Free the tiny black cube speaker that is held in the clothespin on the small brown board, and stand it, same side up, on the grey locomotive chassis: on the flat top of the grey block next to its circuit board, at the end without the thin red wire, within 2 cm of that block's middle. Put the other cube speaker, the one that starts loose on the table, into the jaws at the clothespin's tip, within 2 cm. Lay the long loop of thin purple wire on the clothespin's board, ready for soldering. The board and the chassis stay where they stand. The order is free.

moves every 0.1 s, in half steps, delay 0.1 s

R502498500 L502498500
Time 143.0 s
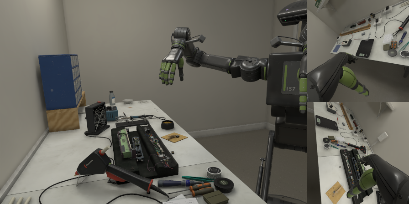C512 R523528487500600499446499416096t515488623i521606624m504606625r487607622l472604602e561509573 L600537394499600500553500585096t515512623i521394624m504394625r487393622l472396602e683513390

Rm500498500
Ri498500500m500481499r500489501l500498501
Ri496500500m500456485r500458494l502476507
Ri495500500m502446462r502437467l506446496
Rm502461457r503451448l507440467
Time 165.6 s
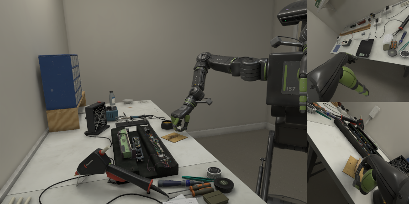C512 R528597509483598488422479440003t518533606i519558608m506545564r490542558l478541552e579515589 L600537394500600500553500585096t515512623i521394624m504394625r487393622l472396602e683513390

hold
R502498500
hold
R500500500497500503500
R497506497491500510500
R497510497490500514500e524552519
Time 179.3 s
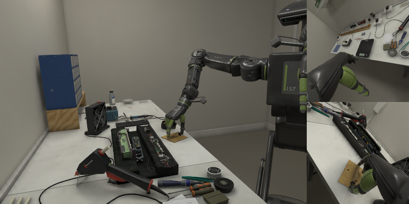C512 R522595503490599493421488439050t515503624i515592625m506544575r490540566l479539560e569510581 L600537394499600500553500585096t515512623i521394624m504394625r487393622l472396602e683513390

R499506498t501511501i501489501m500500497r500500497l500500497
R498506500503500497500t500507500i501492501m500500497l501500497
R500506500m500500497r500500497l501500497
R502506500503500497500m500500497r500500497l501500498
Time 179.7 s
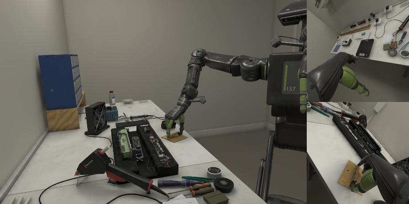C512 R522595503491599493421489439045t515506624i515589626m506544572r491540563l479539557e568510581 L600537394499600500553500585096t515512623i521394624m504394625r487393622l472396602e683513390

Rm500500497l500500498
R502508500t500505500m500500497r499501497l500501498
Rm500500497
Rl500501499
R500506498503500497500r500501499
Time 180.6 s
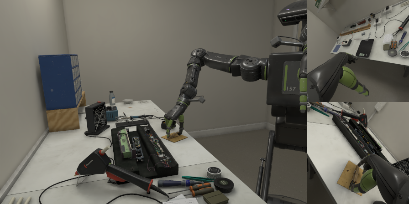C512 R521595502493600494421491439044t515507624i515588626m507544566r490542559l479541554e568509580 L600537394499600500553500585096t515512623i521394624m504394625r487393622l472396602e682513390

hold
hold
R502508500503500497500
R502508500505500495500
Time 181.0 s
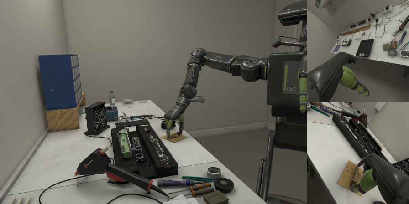C512 R521595502493600495421492439044t515507624i515588626m506545565r490542558l478541553e568509580 L600537394499600500553500585096t515512623i521394624m504394625r487393622l472396602e682513390

R502506500505500495500r500500499
R504506501505502495500
Rm500500499
R504508501503500497500r500501500l500501500
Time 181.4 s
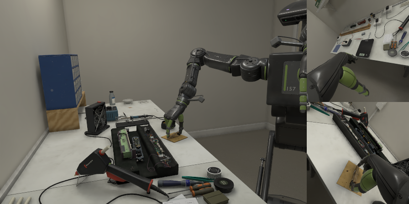C512 R521595502495600497421494439042t515509624i515588626m506545565r490542558l478541553e567508579 L600537394499600500553500585096t515512623i521394624m504394625r487393622l472396602e682513390

hold
hold
R505508503
R509508506503500497500t500499500i501497500m500499502r500499501l501499501
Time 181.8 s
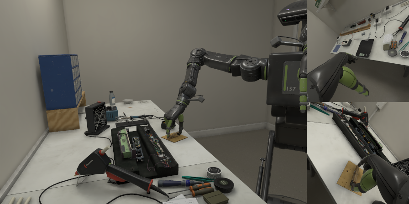C512 R521595502496600497421495439041t515510624i515588626m507545564r490543558l478542552e567508579 L600537394499600500553500585096t515512623i521394624m504394625r487393622l472396602e682513390

R509506506t500495500i501501500m500500506r500498504l501498503
Rt500492500i501503500m500500506r500498506l501498506
R505504503t500493500i500502500m500500506r500500504l500500504
R503500503m500499505r500501503l500500503
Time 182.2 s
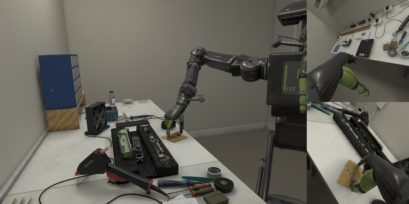C512 R522595503496600497421495439047t515506624i515591625m507544569r490541562l479539556e567508579 L600537394500600500553500585096t515512623i521394624m504394625r487393622l472396602e683513390

R504500501t500498500r500500502l500500502
R504500501
R502498500r500499501
R502498500
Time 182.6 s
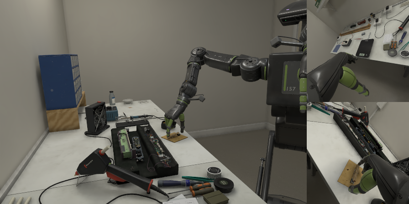C512 R522594503496600497421495439052t515502624i515593625m507543574r490541565l479539559e568507579 L600537394499600500553500585096t515512623i521394624m504394625r487393622l472396602e683513390

R504498501
R504496501
R502490500i500499500
R502486500
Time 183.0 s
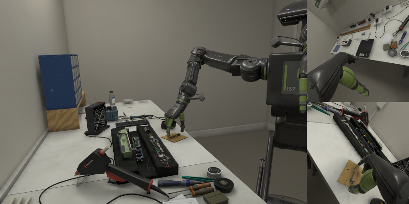C512 R523593503497600498421496439052t515502624i515593625m507543574r490540566l479539560e568506580 L600537394500600500553500585096t515512623i521394624m504394625r487393622l472396602e683513390

R502488499
hold
hold
R502498500
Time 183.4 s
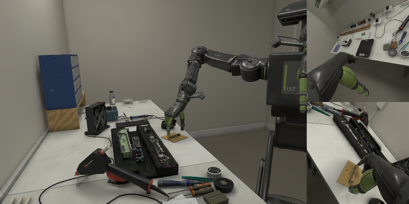C512 R523592503497600498421497439051t515502624i515592625m507543574r490540566l479539560e569505580 L600537394500600500553500585096t515512623i521394624m504394625r487393622l472396602e683513390

R502494499t500503499i500496497
R497480489500496500500t501508494i501487484
R490466475500494500500t501512485i501487483
R483454454500490500500t500510484i501491487
R477450436498488500500t500510489i501491496
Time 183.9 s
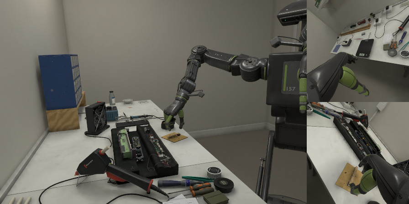C512 R521588501497600498422497437035t516511618i516579611m507543574r490540566l479539560e568504579 L600537394500600500553500585096t515512623i521394624m504394625r487393622l472396602e683513390

R470462424498486501500t501511496i502488500
R466478415500486502500t501510498i501488500
R465488410500486502500t501509499i500495500
R465494410498486501500i501495500
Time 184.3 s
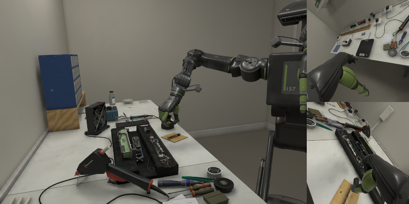C512 R515580485497600497429496429015t517524607i518566608m507543574r490540566l479539560e559511571 L600537394500600500553500585096t515512623i521394624m504394625r487393622l472396602e683513390

R465496410498486501500t500505500
R465494410498486501500t500498500i501497499
R465494410497486503500t500503498i501492497m500500498r500500498l500500498
R467496411499488504500t500502500i499500500m499500500r500500501l500499500
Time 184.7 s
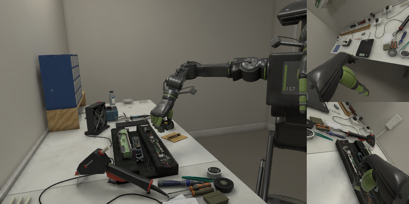C512 R506579465497600496437495422007t517530606i519561608m507543574r490540566l479539560e548528557 L600537394500600500553500585096t515512623i521394624m504394625r487393622l472396602e683513390

R468504417500490502500t500503500i499502501r500500501
R471512427498490501500t501502500i500499500m500501500r500500501l501500500
R478520441t501501500i500501500m500501500l501500500
R484524457
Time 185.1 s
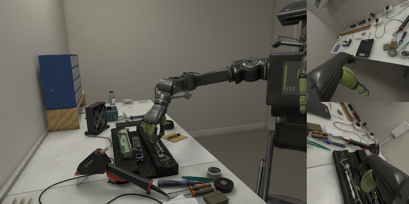C512 R498581446497600495445494417004t517533606i518559607m506543574r490540566l479539559e543540538 L600537394500600500553500585096t515512623i521394624m504394625r487393622l472396602e683513390

R489520470t500500501m500500501
R493516478
R497508489
hold
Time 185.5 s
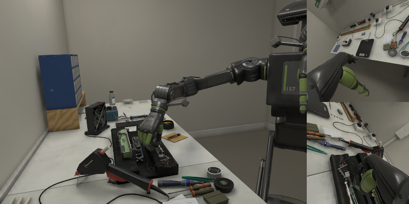C512 R495586438497600494445493417004t518533607i518560607m506544574r490540566l479539559e543545529 L600537394500600500553500585096t515512623i521394624m504394625r487393622l472396602e683513390

hold
hold
hold
hold
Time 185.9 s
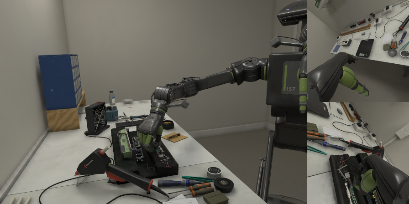C512 R495586438496600494445493417004t518533607i518560607m506544574r490540566l479539559e543545529 L600537394500600500553500585096t515512623i521394624m504394625r487393622l472396602e683513390

R502508500
R500516500500498500500
R500518500
R500514500
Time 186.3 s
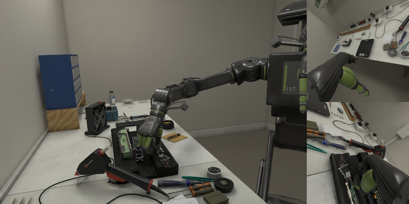C512 R494589438497600494446493416004t518533607i518560607m506544574r490540566l479539559e543546529 L600537394500600500553500585096t515512623i521394624m504394625r487393622l472396602e683513390

R502510500
R504508501
hold
hold
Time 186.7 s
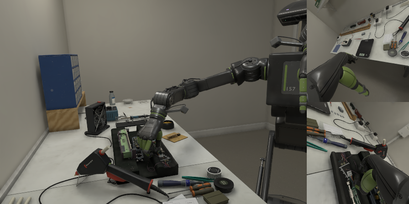C512 R494591438497600494446493416003t518534606i518560607m506544574r490540566l479539559e544547529 L600537394500600500553500585096t515512623i521394624m504394625r487393622l472396602e683513390

hold
Rt499504501i500496501
Rt500504500
Ri500495500
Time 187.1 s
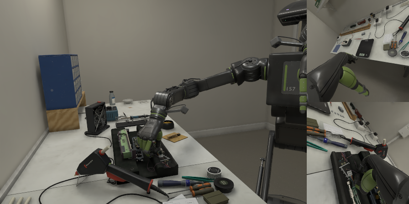C512 R494591438497600494446493416001t517536606i518559608m506544574r490540566l479539559e544547528 L600537394500600500553500585096t515512623i521394624m504394625r487393622l472396602e683513390

Rt500502500i501495500
Ri501495500
Rt500502500i501495500
Rt500497500i500495499
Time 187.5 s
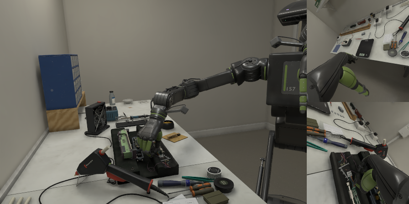C512 R494592438497600494446493416000t517538606i519553608m506544574r490540566l479539559e544547528 L600537394500600500553500585096t515512623i521394624m504394625r487393622l472396602e683513390

Ri500495499
Rt500501499i500499499
R502498500t500505498i500498498m500500498r500500498l500501499
Rt501506498m500500497r500500497l500500497
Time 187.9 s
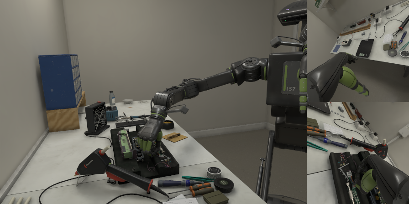C512 R494592438497600494446493416000t517537606i519550607m506544574r490540566l479539559e544547528 L600537394500600500553500585096t515512623i521394624m504394625r487393622l472396602e683513390

R502492500m500500497
R502486499m500500497r500500497l501500497
R501476494i500497499m500500497r500500497
R502468490m500500497r500500497l500501498
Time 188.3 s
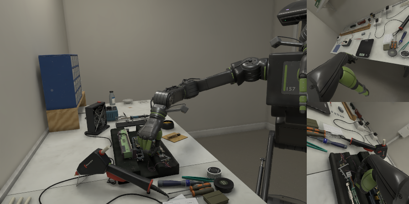C512 R494590438497600494446493416000t518539606i519550607m506544570r490540562l479539556e544547528 L600537394500600500553500585096t515512623i521394624m504394625r487393622l472396602e683513390

R501464488m500500497r500500497l500501498
R501466488t500504498m500500497r499501498
R501476494m500500497l500501498
Rr500501499
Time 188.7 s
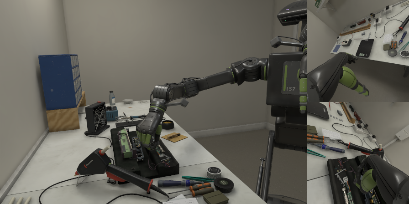C512 R494584435497600494446493416000t518539606i519550607m506544566r490541559l479540553e543545526 L600537394500600500553500585096t515512623i521394624m504394625r487393622l472396602e683513390

Ri501497498r500501499
Rr500501499
R504494501
R507476498r500501499
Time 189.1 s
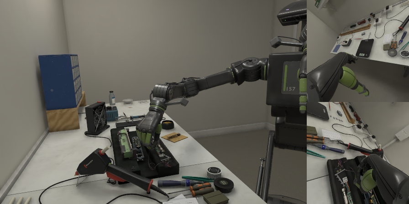C512 R494583435497600494446493416000t518539606i520550607m506544565r490542558l479541552e543545526 L600537394500600500553500585096t515512623i521394624m504394625r487393622l472396602e683513390

R509452498e494478499
R517444523501510502500e494472523
R525450554505524503500
R530468578506534501500
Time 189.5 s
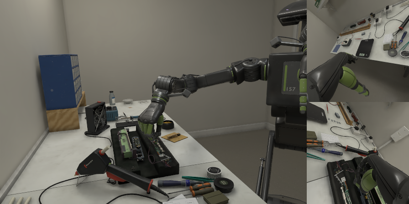C512 R497575438495600495441493419000t518539606i520550607m506544565r490542557l479541552e542541528 L600537394500600500553500585096t515512623i521394624m504394625r487393622l472396602e683513390

R530484590506538501500
R531492595505538503500
R531494595505540503500
R531494595508540502500
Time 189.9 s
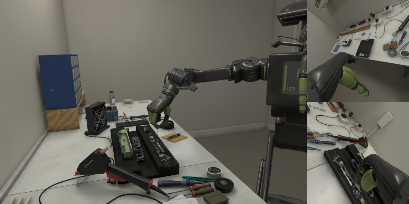C512 R503571458492600501421494439000t518539606i520550607m506544565r490542557l479541552e544535545 L600537394500600500553500584096t515512623i521394624m504394625r487393622l472396602e683513390

R531496595508540502500
R531496597508540502500
R531498597508540502500
R529502596506538501500
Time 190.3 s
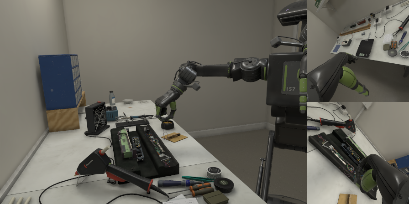C512 R509571479492599508406495465000t518539606i520550607m506544565r490542557l479541552e549526559 L600537394500600500553500585096t515512623i521394624m504394625r487393622l472396602e683513390

R529506596506538501500
R531512595508540502500
R530516590508540502500
R527518581506536501500
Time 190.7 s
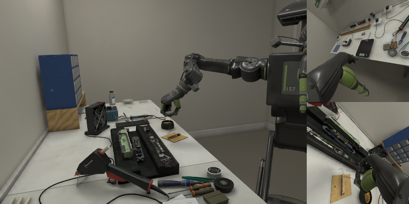C512 R516574500493599514400494494000t518539606i520550607m506544565r490542557l479541552e556515569 L600537394500600500553500585096t515512623i521394624m504394625r487393622l472396602e683513390

R522520566506530501500e518484519
R514524541504518501500
R507528520
R504520507
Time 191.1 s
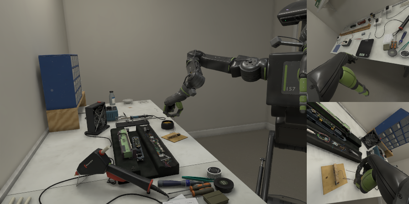C512 R519579513495598518401493513000t518539606i520550607m506544565r490542557l479541552e561510573 L600537394500600500553500585096t515512623i521394624m504394625r487393622l472396602e683513390

R504506501
hold
hold
hold
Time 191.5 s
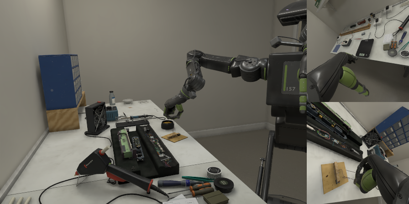C512 R520581513495598518401493512000t518539606i520550607m506544565r490542557l479541552e560510573 L600537394500600500553500585096t515512623i521394624m504394625r487393622l472396602e683513390

hold
hold
hold
hold
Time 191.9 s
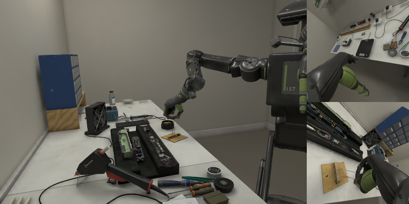C512 R520581513495598518401493512000t518539606i520550607m506544565r490542557l479541552e560510573 L600537394500600500553500585096t515512623i521394624m504394625r487393622l472396602e683513390

hold
R502500500
R504512499
R507524498
R512528495
R518526492
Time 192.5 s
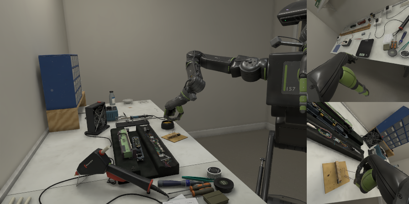C512 R520584513495598518401493512000t518539606i520550607m506544565r490542557l479541552e560511572 L600537394500600500553500585096t515512623i521394624m504394625r487393622l472396602e683513390

R522524493
R522522493
R520518493
R516514494
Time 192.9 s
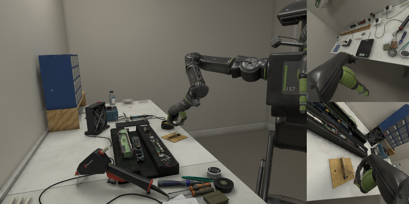C512 R524590511495598518401493512000t518539606i520550607m506544565r490542557l479541552e557514570 L600537394500600500553500585096t515512623i521394624m504394625r487393622l472396602e683513390

R513510497
R511508497
Rt500501499i499501499m500500502r500499502l500500501
Rt500496500i498508500m500500506r500497504l500499503
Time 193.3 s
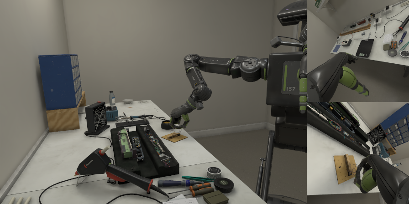C512 R527593510495598518401493512000t518539606i520550607m506544565r490542557l479541552e556516568 L600537394500600500553500585096t515512623i521394624m504394625r487393622l472396602e683513390

R502498500t500492502i498512501m500499508r500499505l501498507
Rt500492502i499511501m500500504r500499503l500499506
Rt500495501m500500502r500500502
Rt500498499m500500502r500500502
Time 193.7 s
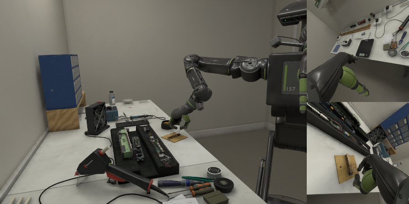C512 R527594510495598518401493512005t518533607i518561608m506543572r490540562l479539558e556516568 L600537394500600500553500585096t515512623i521394624m504394625r487393622l472396602e683513390

Rr500500502
Rr500500502
Rr500500502
hold
